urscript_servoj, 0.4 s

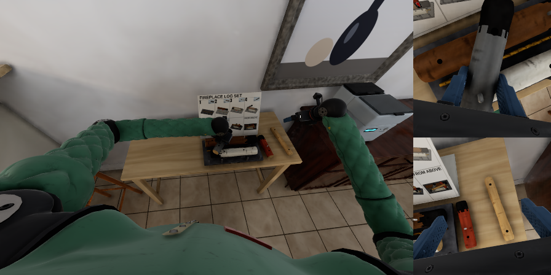R joints 16 42 -11 115 -137 82 10, 762 -386 1045, 54 15 -83, 27 -96 0, 110. L joints 54 33 -82 114 -139 80 59, 654 -4 909, 30 -12 -95, -37 -93 0, 41. Torso joints 853. Base. Head 9 52. Camera 138 9 1604, 60 10 -79, 16 -99 0
servoj([0.2879, 0.7382, -0.1917, 2.0085, -2.3873, 1.4389, 0.1776]) # right
rq_move(0) # right
servoj([0.9392, 0.5761, -1.4378, 1.9899, -2.4261, 1.3977, 1.0238]) # left
rq_move(161) # left
set_torso([0.853])
set_base([0.000, 0.000, 0.0000])
set_head([0.1567, 0.9063])

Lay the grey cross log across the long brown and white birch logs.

servoj([0.2879, 0.7382, -0.1916, 2.0069, -2.3866, 1.4381, 0.1766]) # right
servoj([0.9326, 0.5759, -1.4415, 1.9855, -2.4345, 1.3905, 1.0222]) # left
rq_move(184) # left
set_base([0.000, 0.000, 0.0003])
